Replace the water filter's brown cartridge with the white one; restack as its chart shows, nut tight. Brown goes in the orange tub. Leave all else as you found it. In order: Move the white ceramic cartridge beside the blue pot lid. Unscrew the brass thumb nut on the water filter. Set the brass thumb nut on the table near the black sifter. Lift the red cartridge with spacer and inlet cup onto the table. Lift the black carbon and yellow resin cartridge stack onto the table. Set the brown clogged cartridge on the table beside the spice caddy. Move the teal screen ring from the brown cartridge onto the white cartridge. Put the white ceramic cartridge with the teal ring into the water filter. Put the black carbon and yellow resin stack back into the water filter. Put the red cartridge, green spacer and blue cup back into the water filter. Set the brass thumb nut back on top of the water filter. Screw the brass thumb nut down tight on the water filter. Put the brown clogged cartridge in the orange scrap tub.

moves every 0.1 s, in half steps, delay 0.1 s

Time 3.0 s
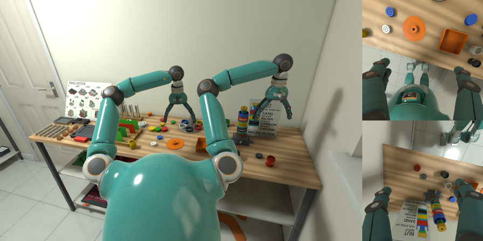C529 R593604439499600500400499505126t500425646i512574647m488574647e524570443 L489616469500600500600500497126t500575645i512426647m488426647e420574452

hold
hold
hold
hold
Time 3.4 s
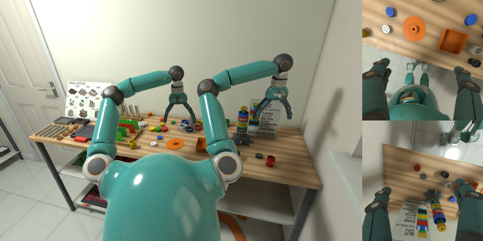C529 R593604439499600500400499505126t500425646i512574647m488574647e524570443 L489616469500600500600500497126t500575645i512426647m488426647e420574452

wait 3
B501501495
B503502484
B507504468
B510506452
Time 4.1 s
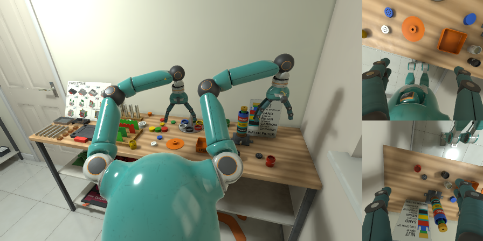C529 R594604437499600500400499507126t500425646i512574647m488574647e525570443 L491616469500600500600500495126t500575645i512426647m488426647e421574453

B513508440
B515509433
B515509430
B515508431
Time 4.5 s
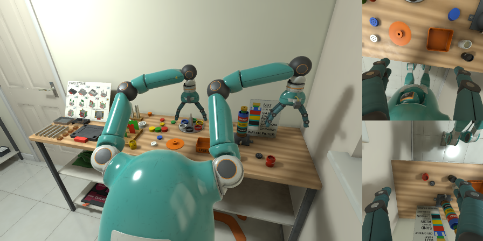C529 R604604418499600500403499526126t500425646i512574647m488574647e538570437 L509616471500600500597500476126t500575645i512426647m488426647e439574470

B514508436
B512507445
B509505457
B506503473
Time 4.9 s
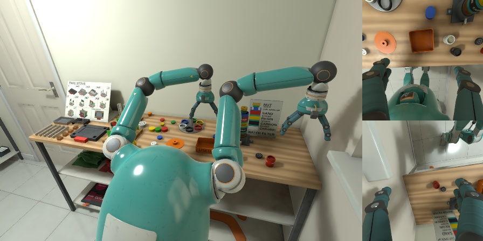C529 R610604400499600501410499543126t500425646i512574647m488574647e548570430 L526616469500600500591500458126t500575645i512426647m488426647e456574479

B502501489
hold
hold
hold
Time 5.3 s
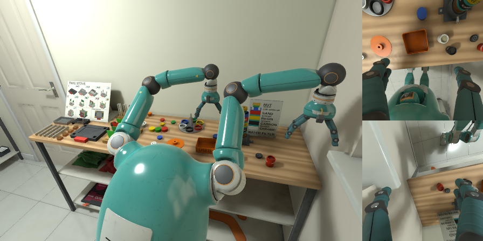C529 R610604396499600501411499546126t500425646i512574647m488574647e549570429 L529616467500600500590500456126t500575645i512426647m488426647e458574480

hold
Rt500504500i500496500m500496500 L483500513500498500500t500496500i500504500m500504500
Rt500512500i500488500m500488500 L460500527502498500500t500488500i500512500m500512500
L438500545504496498500t500488500i500512500m500512500
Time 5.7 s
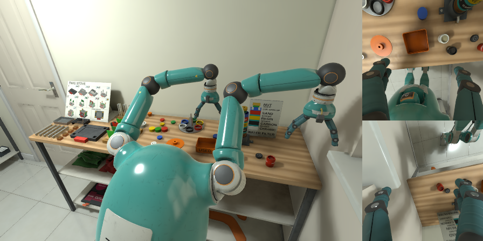C529 R610604396499600500411499546126t500426646i512573647m488573647e549570429 L527616468500600500590500456126t500574646i512427647m488427647e456574481

Rt500510499i500489499m500489499 L423500557504494498500t500490500i500511500m500511500
Rt500507499i500490499m500490499 L413498564504494500500t500493500i500511500m500511500
Rt500506500i500489500m500489500 L411498564506494499500t500494500i500511500m500511500e405508520
Rt500506500i500488500m500488500 L409500564506494499500t500494500i500511500m500511500e405508514
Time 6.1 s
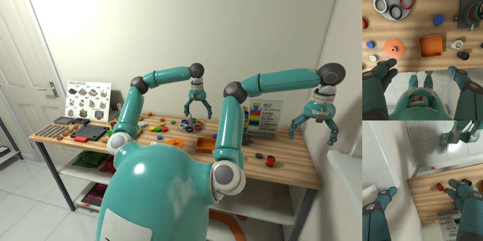C529 R610604397499600500411499546102t500439645i512558647m488558647e549570429 L512616480501600503591500459103t500561646i512441647m488441647e440576487

Rt500506500i500487500m500487500 L409500564504492500500t500494500i500511500m500511500e408512510
Rt500507500i500488500m500488500 L409500566504492500500t500493500i500504500m500504500e412518505
Rt500508500i500488500m500488500 L411500566506494497500t500492500i500504500m500504500e414520499
Rt500509500i500494500m500494500 L411500566506494497500t500491500i500504500m500504500e417520495
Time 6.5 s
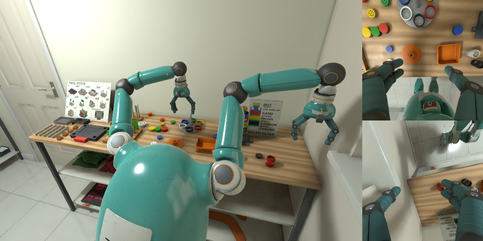C529 R610604396499600501411499546081t500446645i512544646m488544646e549570430 L492616493502600507593500464084t500554646i512453647m488453647e420578490

Rt500509500i500495500m500495500 L411498564506494499500t500501500i500502500m500502500
Rt500509500i500496500m500496500 L411498566506494499500t500489499i500512499m500512499
Rt500509500i500496500m500496500 L411500566506492499500t500498500i500501500m500501500
Rt500502500 L411500566504492500500t500496500
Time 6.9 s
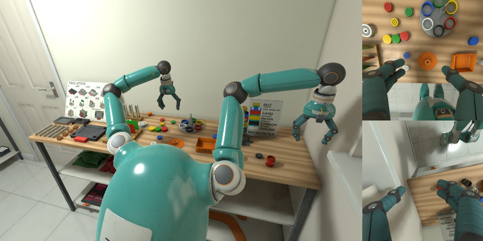C529 R610604396499600501411499546062t500458646i512536647m488536647e549570429 L470616509504599512595500469069t500545646i512460647m488460647e399585487

Rt500514498i500488498m500488498 L411502564504494498500t500501500i500496500m500496500
Rt500502500i500499500m500499500 L411512564506494497500e442518477
Rt500514498i500491499m500491499 L413526562508492499500
Rt500498501i500505501m500505501 L423544557508492499500
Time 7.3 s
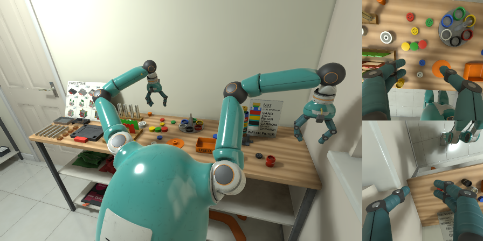C529 R610604396499600501411499546047t500466645i512530646m488530646e549570429 L451618523505599515597500474070t500544646i512457647m488457647e386590483

L430562552506494499500
L436576548506494499500
L441584543506492499500
L443586541506492499500
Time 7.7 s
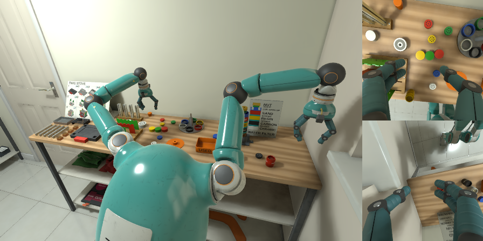C529 R610604396499600501411499546050t500466646i512533647m488533647e549570429 L438630533504598519598500478070t500544646i512457647m488457647e379595480

L445586541506494498500
L445584539506494498500
L449578536506494499500
L460560529504494500500
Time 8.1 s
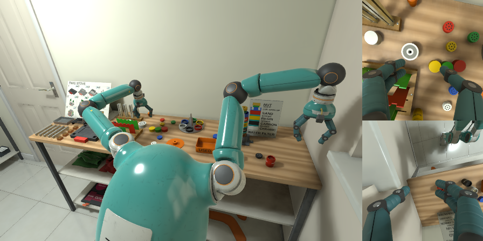C529 R610604396499600501411499546052t500465646i512534647m488534647e549570429 L425648541504597523599500483070t500544646i512457647m488457647e372600475

L472542520
L485522509502498500500
hold
hold
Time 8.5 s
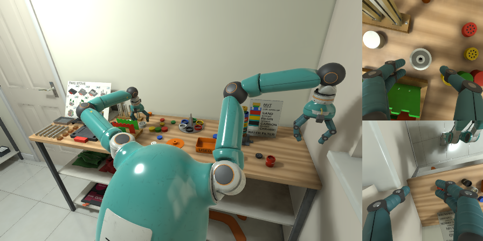C529 R610604396499600501411499546052t500465646i512534647m488534647e549570429 L419658546504597525599500486070t500544646i512457647m488457647e370602474

hold
hold
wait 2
L499514510
L496528518
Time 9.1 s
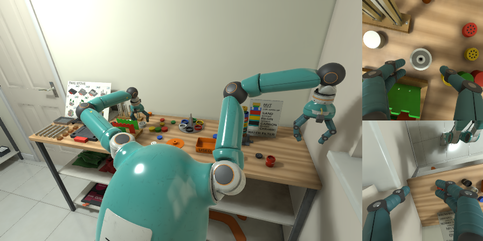C529 R610604396499600500411499546052t500465646i512534647m488534647e549570430 L419658546503597526599500486070t500544646i512457647m488457647e370602474

L496538518
L499538514
L501532510
L501522506
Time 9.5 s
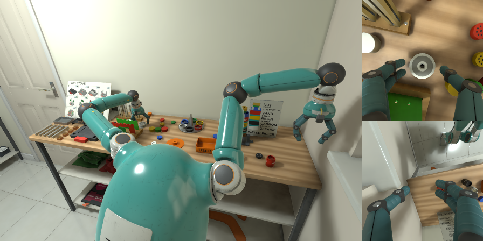C529 R610604396499600500411499546052t500465646i512534647m488534647e549570430 L418666550503597525599500486070t500544646i512457647m488457647e372603477

L500512502
hold
hold
hold
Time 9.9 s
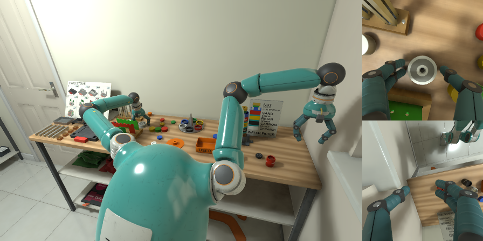C529 R610604396499600500411499546052t500465646i512534647m488534647e549570430 L418668550503597525599500486070t500544646i512457647m488457647e372603477

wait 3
Lt500495500i500505500m500505500
L500498500
Li500505500m500505500
Lt500495500i500505500m500505500
Lt500495500i500505500m500505500
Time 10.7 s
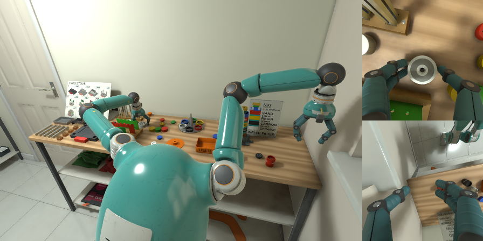C529 R610604396499600500411499546052t500465646i512534647m488534647e549570429 L418667550503597525599500486060t500539646i512462647m488462647e372603477

Lt500495500i500505500m500505500
Lt500495500i500505500m500505500
Lt500495500i500505500m500505500
Lt500500499i500501500m500501500
Lt500494498i500504499m500504499
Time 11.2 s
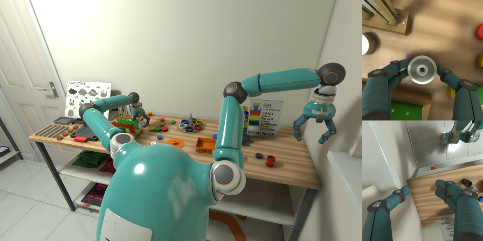C529 R610604396499600500411499546052t500465646i512534647m488534647e549570429 L418667550503597525599500486051t500535646i512467647m488467647e372603477

Lt500488497i500508498m500508498
Lt500482496i500512497m500512497
hold
Li500512498m500512498
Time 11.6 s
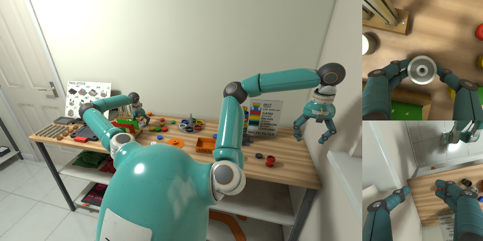C529 R610604396499600500411499546052t500465646i512534647m488534647e549570429 L418668550503597525599500486049t500533645i512468646m488467646e372603477

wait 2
L502480500
L506456497500502500500
L522434494500506500500
L539422491500512500500e515482507
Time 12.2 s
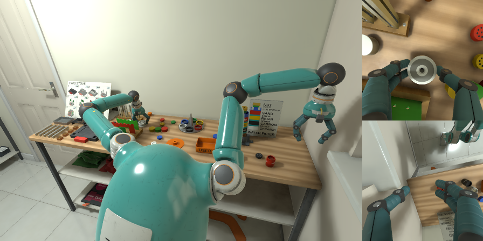C529 R610604397499600500411499546052t500465646i512534647m488534647e549570430 L419662550504597525599500485049t500533645i512468646m488467646e372602477

L553416489500514500500e523478514
L561412487500516500500
L563414485500516500500
L563414485500518500500
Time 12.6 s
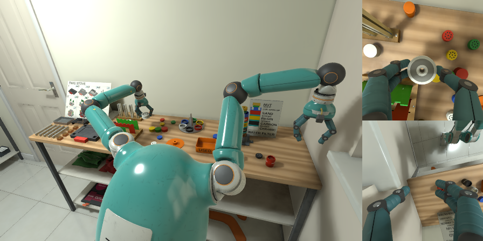C529 R610604396499600500411499546052t500465646i512534647m488534647e549570429 L431644547507597525597500475049t500533645i512468646m488467646e378598480

L569420484500518500500
L579430483500518500500
L589448480500518500500e556472525
L596466478500518500500e558476525
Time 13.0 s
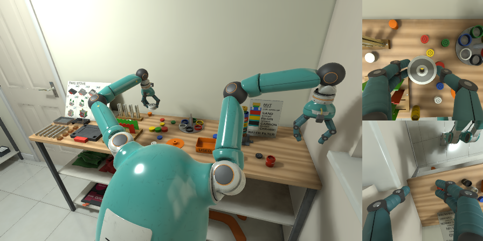C529 R610604396499600500411499546052t500465646i512534647m488534647e549570430 L447627544510597524593500462049t500533645i512468646m488467646e388593486

L600482477500518500500e562478525
L604496475500518500500
L606500475500516500500
L604500477500516500500
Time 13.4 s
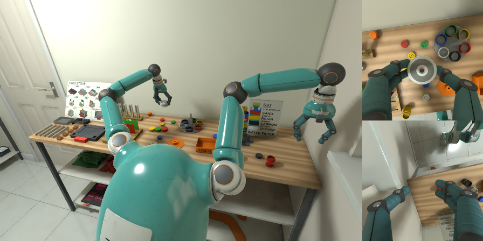C529 R610604396499600500411499546052t500465646i512534647m488534647e549570430 L469624539513597522587500450049t500533645i512468646m488467646e402589491

L604500477500518500500
L604500475500518500500
L604500475500516498500e579490509
L604500477502516498500e583490505
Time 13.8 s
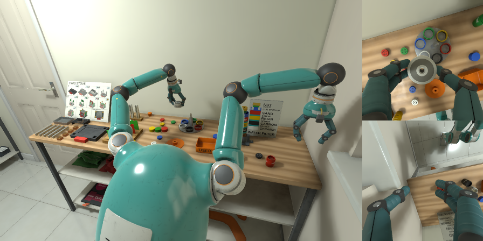C529 R610604396499600500411499546052t500465646i512534647m488534647e549570430 L489624535515597520581500441049t500533645i512468646m488467646e415588494

L604500477502516500500e586494501
L604504475500518500500e590500498
L602516475500518500500e586506495
L598530478500518498500e580512493
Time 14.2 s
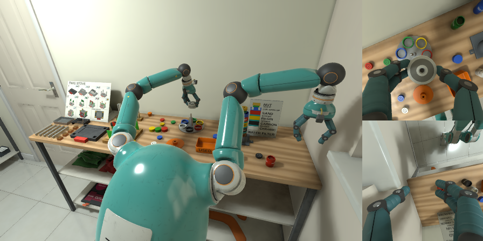C529 R610604396499600500411499546052t500465646i512534647m488534647e549570430 L514625529518597518571500430049t500533645i512468646m488467646e439587494

L591548480500518498500e574524496
L583562483500518500500
L575574484502518500500
L569578484502518498500
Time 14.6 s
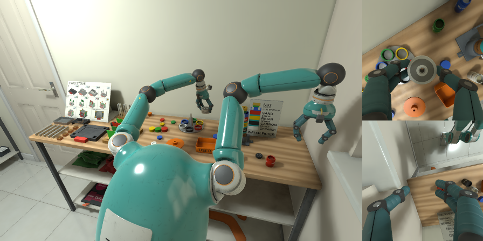C529 R610604396499600500411499546052t500465646i512534647m488534647e549570430 L531634525520597515563500422049t500533645i512468646m488467646e451591493

L565582484500516498500
L561582487500514500500
L547578490500512500500
L534572493500510500500
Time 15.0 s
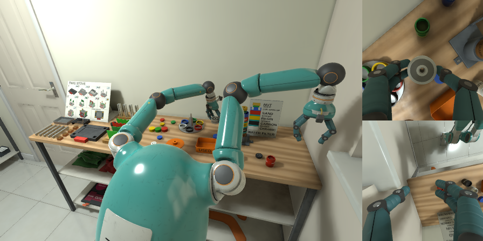C529 R610604396499600500411499546052t500465646i512534647m488534647e549570430 L546652522522597513553500415049t500533645i512468646m488467646e463601492

L516560497
L504548498
L500532500
L500522500
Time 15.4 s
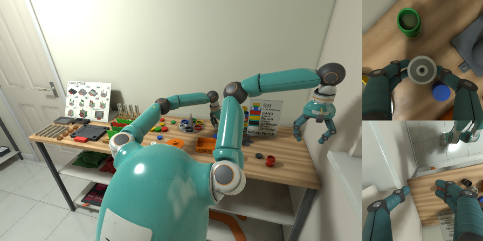C529 R610604396499600500411499546052t500465646i512534647m488534647e549570429 L550666521522597512549500413049t500533645i512468646m488467646e467609492

L500510500
hold
hold
hold
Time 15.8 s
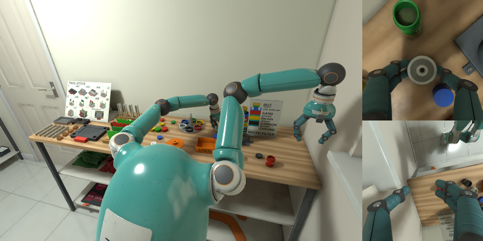C529 R610604396499600501411499546052t500465646i512534647m488534647e549570429 L550668521522597512549500413049t500533645i512468646m488467646e467610492

L500504500
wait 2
Lt500492499i500506499m500506499
L500502502t500500501i500501500m500501500
Lt500502500i500498500m500498500
L500502500t500502500i500497500m500497500
Lt500503499i500496500m500496500
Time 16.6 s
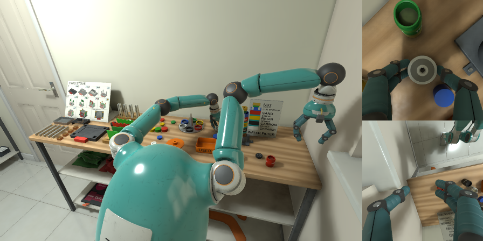C529 R610604396499600500411499546052t500465646i512534647m488534647e549570429 L550668521522597512549500413053t500536646i512466646m488466646e467610492

L500498500t500508500i500492500m500492500
L498488498t500508500i500492500m500492500
L494476497
L488464495
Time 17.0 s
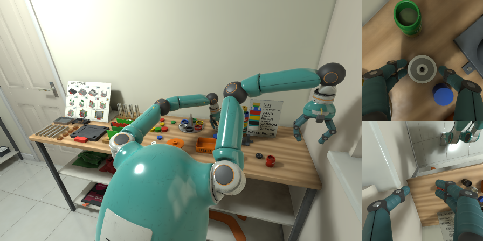C529 R610604396499600500411499546052t500465646i512534647m488534647e549570429 L550666521522597512549500413068t500543645i512458646m488458646e466609492

L478456496500498498500
L456454500500492500500
L432454504500488500500
L418452505500486500500e419460519
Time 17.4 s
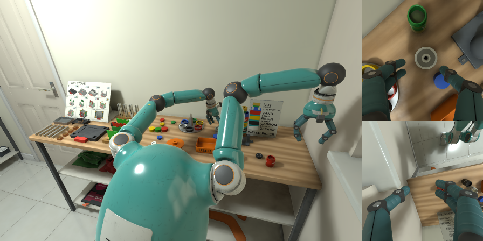C529 R610604396499600501411499546052t500465646i512534647m488534647e549570429 L543657521522597514552500415070t500544645i512457646m488457646e460604494

L412450505500484500500e417458513
L410448506498484500500
L410450506498484502500
L410448506500484502500
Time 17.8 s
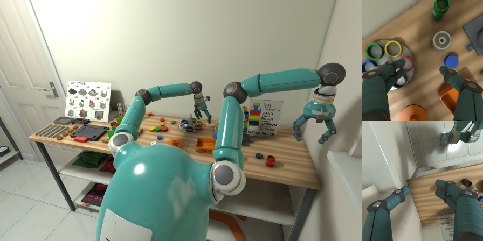C529 R610604396499600501411499546052t500465646i512534647m488534647e549570429 L524647522521596516562500421070t500544645i512457646m488457646e442596497

L412450503500484500500
L410450506498484500500
L408452506498484502500
L408458506500484502500e424480482
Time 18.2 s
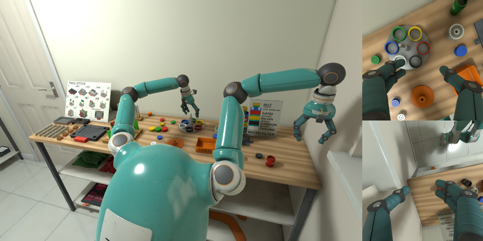C529 R610604396499600501411499546052t500465646i512534647m488534647e549570429 L504636523519596518571500429070t500544645i512457646m488457646e424591496

L406466506500484500500
L406478506498484500500
L410490506498486500500
L428498506500490502500
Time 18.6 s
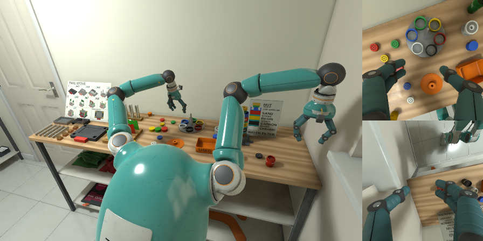C529 R610604396499600501411499546052t500465646i512534647m488534647e549570429 L484629524517597520579499438070t500544645i512457646m488457646e407589492

L452500504500492502500
L476500502
hold
hold
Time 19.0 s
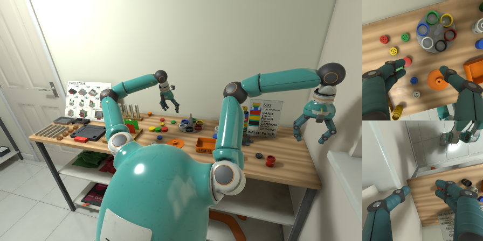C529 R610604396499600501411499546052t500465646i512534647m488534647e549570429 L475629524515597521581500442070t500544645i512457646m488457646e398590490

hold
R500496500 L500496500
R500484498e513502507 L500482498e501500506
R498466496502500500500e519496510 L500464498502500498500e503496508
R500452496e519484506 L500450500e505486508
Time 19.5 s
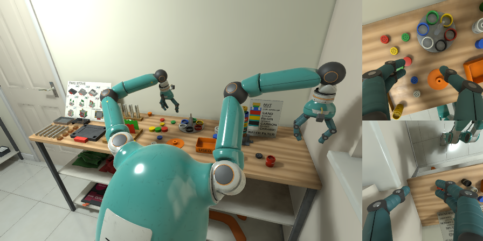C529 R610602396499600501411499546052t500465646i512534647m488534647e550570430 L475628524515597521581500442070t500544645i512457646m488457646e398590490

R500444496e516474499 L500442498e508478505
R500446498502500500500e510470495 L500444498e508470501
R498456498e506470496 L500454498e506468497
R498460498e502470496 L500458500502500500500e504466496
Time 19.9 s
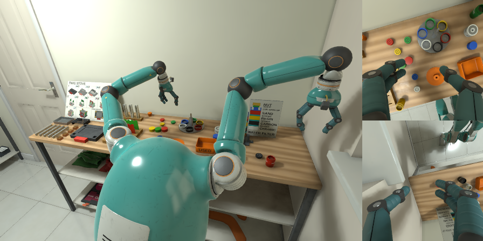C529 R610589396500600502411499546052t500465646i512534647m488534647e553563430 L475614524516596522582500442070t500544645i512457646m488457646e400584491

R500454498e501466492 L500454500e503464494
R500456500e501468490 L500458498e503464492
R500466500e499474492 L500466500e503468492
R500470502e495474490 L502472502e505472492
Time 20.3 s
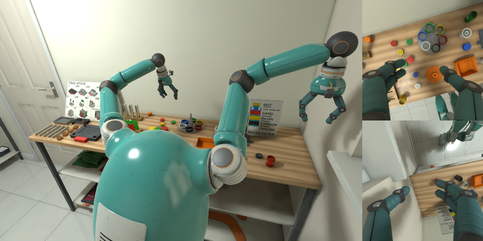C529 R610580395500600502411499546052t500465646i512534647m488534647e554557428 L475605523516596523582500442070t500544645i512457646m488457646e401576489

R502476504498500500500e491474489 L502478504498500500500e507476491
R505494508e491486493 L502500504496500502500e507490493
R505504508498500500500 L502510504e506502497
hold
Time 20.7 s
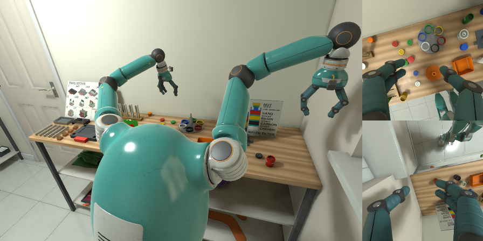C529 R610576396500600501411499546052t500465646i512534647m488534647e552553426 L475601524515596522581500442070t500544645i512457646m488457646e402573488

L500504500498500500500
hold
hold
B500501503
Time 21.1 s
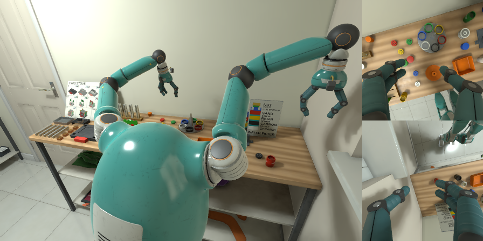C529 R610577397500600500411499546052t500465646i512534647m488534647e552553426 L475603524515597521581500442070t500544645i512457646m488457646e402574488

B499504512
B498507525
B498511538
B497515550
